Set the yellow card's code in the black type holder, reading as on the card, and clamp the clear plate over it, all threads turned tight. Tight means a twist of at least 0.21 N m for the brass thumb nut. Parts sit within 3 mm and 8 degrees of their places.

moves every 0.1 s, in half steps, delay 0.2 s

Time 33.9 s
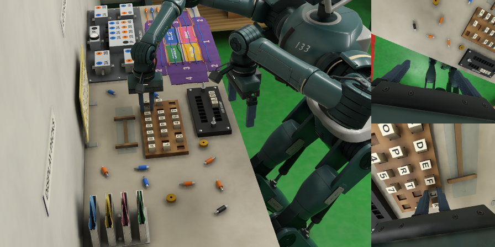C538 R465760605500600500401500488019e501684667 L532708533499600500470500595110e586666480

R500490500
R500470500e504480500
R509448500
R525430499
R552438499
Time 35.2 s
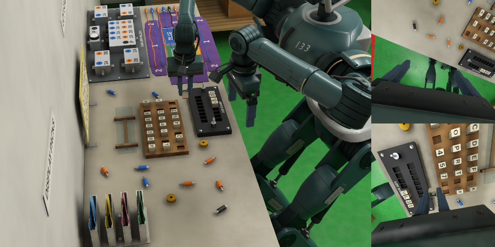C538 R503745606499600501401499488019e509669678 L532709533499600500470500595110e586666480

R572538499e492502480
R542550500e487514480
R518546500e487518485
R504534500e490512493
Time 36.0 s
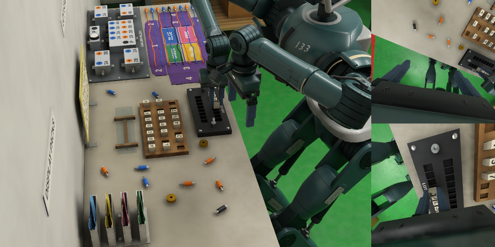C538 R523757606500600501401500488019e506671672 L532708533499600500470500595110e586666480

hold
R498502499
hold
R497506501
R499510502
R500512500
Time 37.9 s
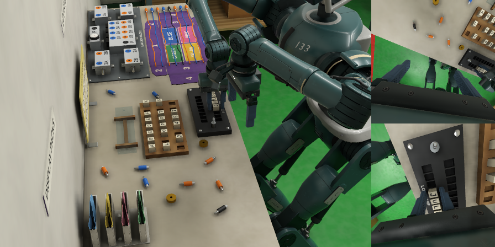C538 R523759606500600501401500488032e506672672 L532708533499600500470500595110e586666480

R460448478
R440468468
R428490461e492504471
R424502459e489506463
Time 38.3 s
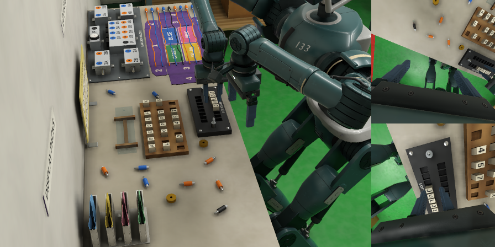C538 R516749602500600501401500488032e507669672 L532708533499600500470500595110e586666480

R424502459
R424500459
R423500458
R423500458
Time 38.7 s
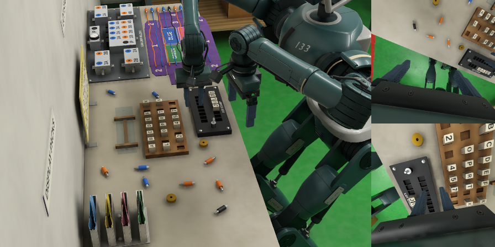C538 R498748592501600501401501488032e504672663 L532708533499600500470500595110e586666480

R428506461
R438526468
R454544475
R475548488
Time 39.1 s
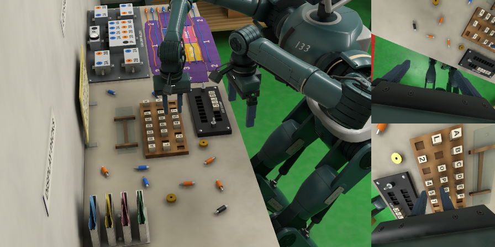C538 R484749584501600501401501488032e502678653 L532708533499600500470500595110e586666480

R493540497
R500526500
R500514500
R500506500
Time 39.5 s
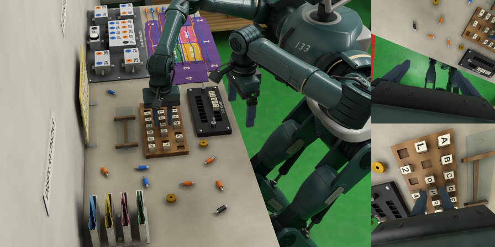C538 R480759582501600501401501488032e501683650 L532708533499600500470500595110e586666480

hold
hold
R500500500500500500468
hold
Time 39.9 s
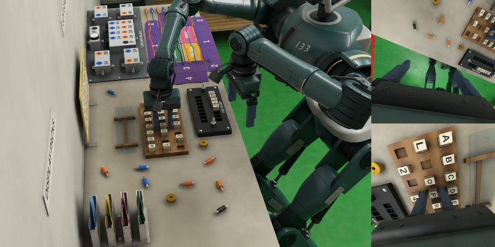C538 R480760582501600500401501488032e501683650 L532708533499600500470500595110e586666480

hold
hold
hold
R500488500
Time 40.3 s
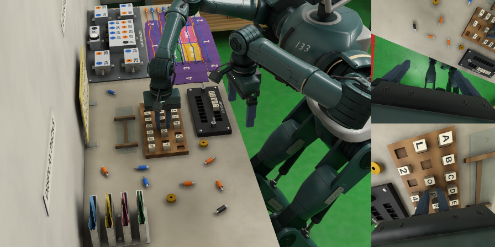C538 R480760582501600500401501488019e501683650 L532708533499600500470500595110e586666480

R500468500
R509446504e509464509
R522432509
R542440518
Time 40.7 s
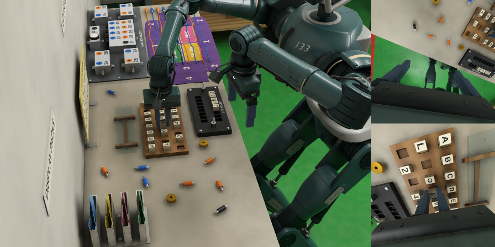C538 R480755582500600500401501488019e501679651 L532708533499600500470500595110e586666480

R565466527
R577488533
R581496535
R581500535501502498500
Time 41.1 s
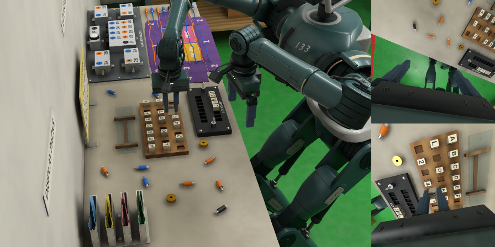C538 R493745588500600500401500487019e504672660 L532708533499600500470500595110e586666480

R581502535e512480530
R581502535e514478527
R582502533
R572516531
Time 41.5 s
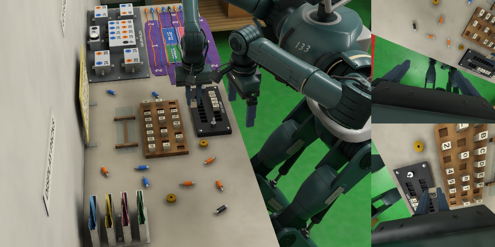C538 R508745595500600501401500488019e507667667 L532708533499600500470500595110e586666480

R558538524
R535548515
R515544505
R502532501
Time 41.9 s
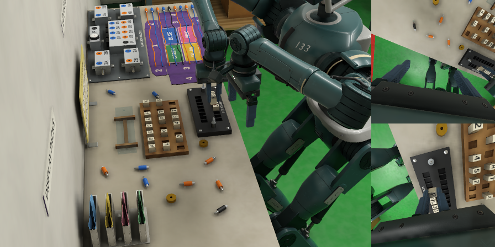C538 R522750601500600501401500488019e507668668 L532708533499600500470500595110e586666480

R500520500
R500510500
R500504500
hold
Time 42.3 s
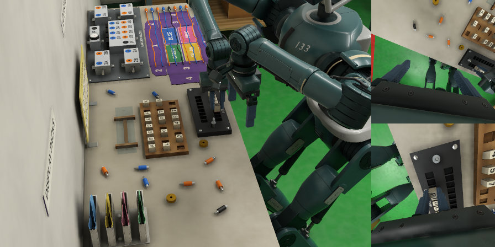C538 R523757601501600501401501488019e505671667 L532708533499600500470500595110e586666480

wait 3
R498502499
R498506499
R500510500
R500512500
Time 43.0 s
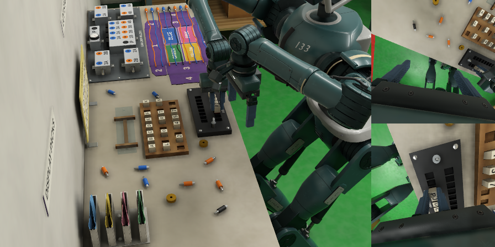C538 R523757601501600501401501488019e505671667 L532708533499600500470500595110e586666480

R500512500
R500510500
hold
hold
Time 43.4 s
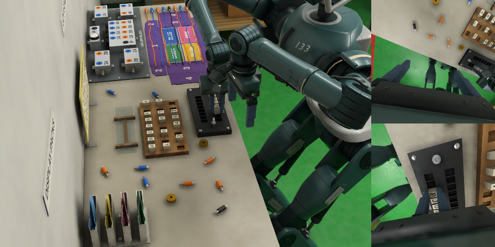C538 R523760601501600501401501488019e504673666 L532708533499600500470500595110e586666480

R500500500500500500513
hold
hold
hold
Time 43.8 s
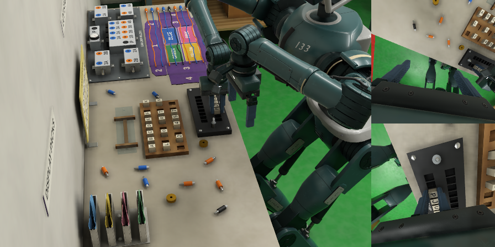C538 R523760601501600501401501488030e504673666 L532708533499600500470500595110e586666480

hold
R500486500
R499468502e511478510
R484452506
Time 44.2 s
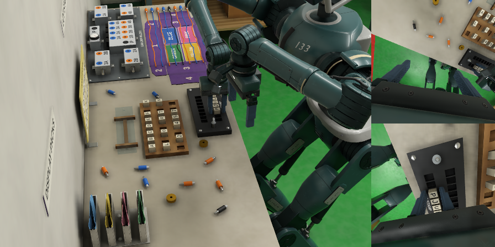C538 R523759601501600501401501488032e505672666 L532708533499600500470500595110e586666480

R464444509
R443460517
R427484522
R417498524
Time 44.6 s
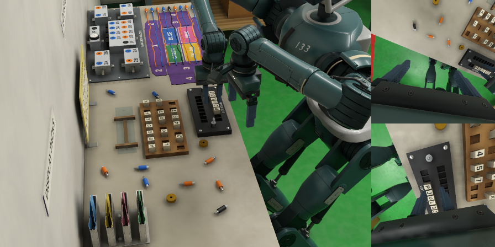C538 R516749603500600501401501488032e508668673 L532708533499600500470500595110e586666480

R414500525
R414500525e502510519
R416500526501500503500
R417500524
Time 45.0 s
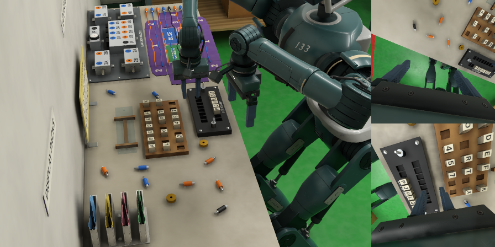C538 R497748608501600501401501488032e508672679 L532708533499600500470500595110e586666480

R416502526
R425518521
R441538516
R464548509
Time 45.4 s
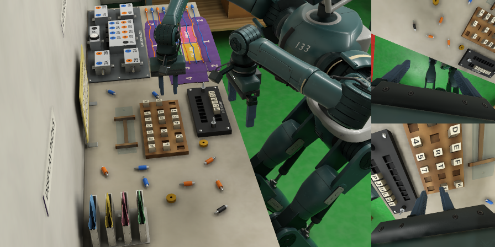C538 R478751613500600501401501488032e507676680 L532708533499600500470500595110e586666480

R487544505499498502500
R497530501
R500518500
hold
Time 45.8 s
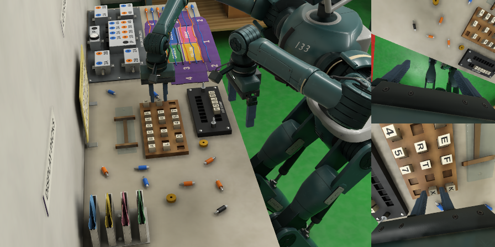C538 R475759614500600500401500487032e505681679 L532708533499600500470500595110e586666480

R501502498
R501500498
hold
hold
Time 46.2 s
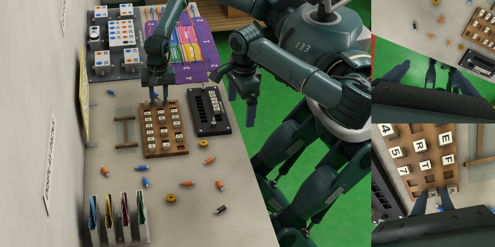C538 R475760614500600500401500487032e505681679 L532708533499600500470500595110e586666480

R500500500500500500468
hold
hold
hold
hold
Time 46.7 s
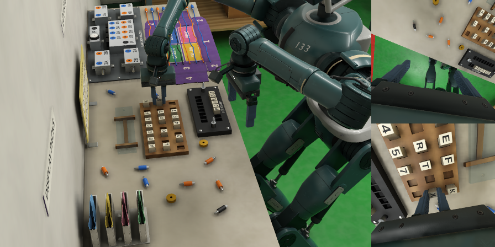C538 R475760614500600500401500487019e505681679 L532708533499600500470500595110e586666480

hold
R500494500
R500476500
R505456498e509474504
R519436494e512464503
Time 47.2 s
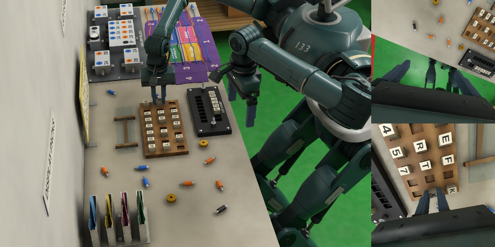C538 R475758614500600500401500487019e505680679 L532708533499600500470500595110e586666480

R538432485e513464504
R565456476501502498500e512468499
R582482469e506478492
R588496465e503482486
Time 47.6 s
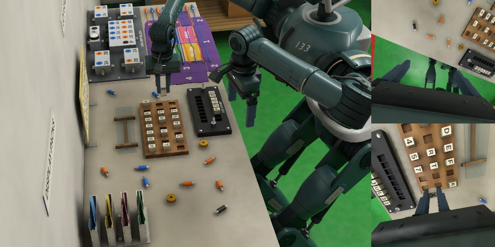C538 R484746611500600500401500488019e508673680 L532709533499600500470500595110e586666480

R591500464
R591500464
R591500464
R591500464
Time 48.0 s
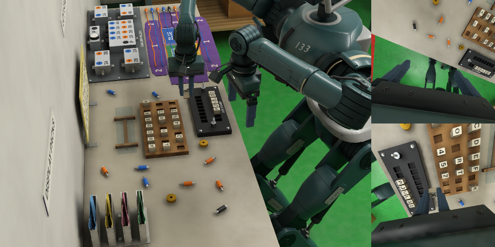C538 R506745603500600501401500488019e508669675 L532708533499600500470500595110e586666480

R585508468
R568530475e493494454
R546546483499500497500e490504457
R522548491
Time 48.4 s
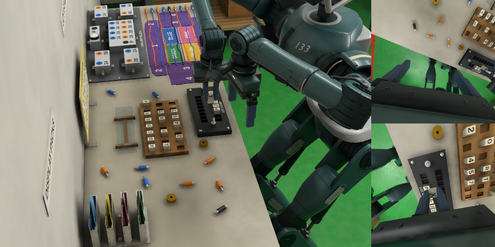C538 R521748598500600501401500488019e507666666 L532708533499600500470500595110e586666480

R505538498
R500524500
R500514500
hold
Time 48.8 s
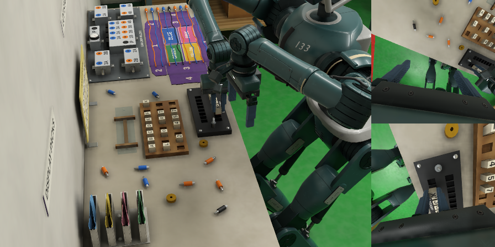C538 R524756596501600501401501488019e505669662 L532708533499600500470500595110e586666480

hold
R498500499
hold
hold
hold
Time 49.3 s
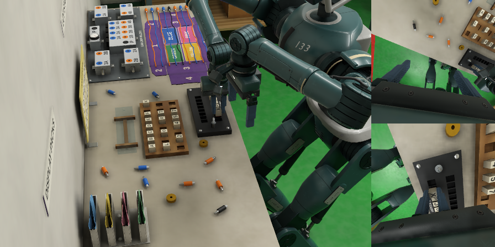C538 R524757596501600501401501488019e505670661 L532708533499600500470500595110e586666480

hold
R499502502
R499506502
R500510500
R500512500
R500512500
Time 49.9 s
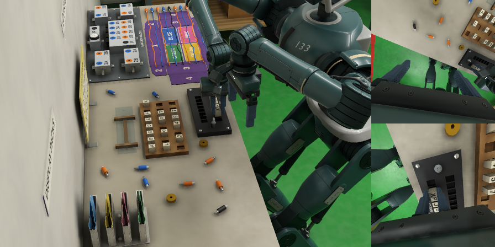C538 R524758596501600501401501488019e505670661 L532708533499600500470500595110e586666480

R500510500
hold
hold
R500502500500500500513
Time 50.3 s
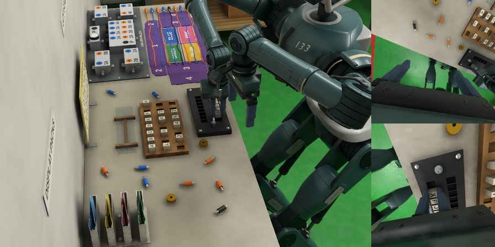C538 R524760596501600501401501488019e504671660 L532708533499600500470500595110e586666480

hold
hold
hold
R500498500
R500484500
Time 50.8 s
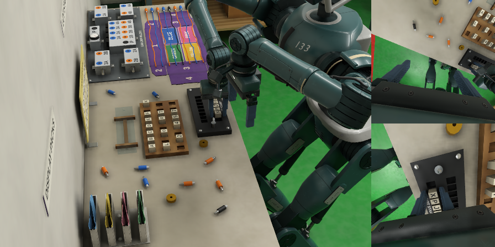C538 R524760596501600501401501488032e504671660 L532708533499600500470500595110e586666480

R497464501
R479450497
R454444493
R428462492
